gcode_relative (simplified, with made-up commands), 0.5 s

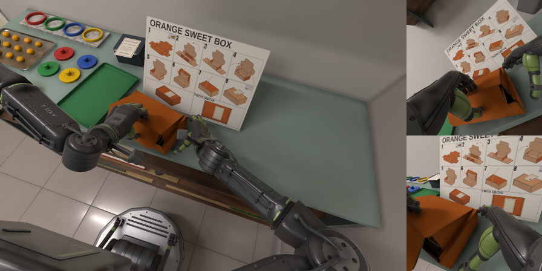R 476 -125 910, 3 64 -77, 100 -4 1, 96, tips 15 -26 115, 22 119 116, 4 120 117, -13 120 113, -27 114 95. L 429 -7 984, 33 0 -95, -95 0 -33, 46, tips 15 -16 125, 21 -77 125, 4 -77 125, -13 -79 122, -27 -80 109. Base. Camera 184 -249 1510, 46 7 -89, 28 -96 6

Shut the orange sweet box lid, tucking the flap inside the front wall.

T1 G91 G1 X10.2 Y-16.4 Z46.9 A-13.3 B0.4 C3.1 S96.0
T1 M100 (index) -1.1 0.2 -0.5
T2 G91 G1 X0.3 Y0.3 Z-0.1 A0.0 B0.0 C0.0 S45.6
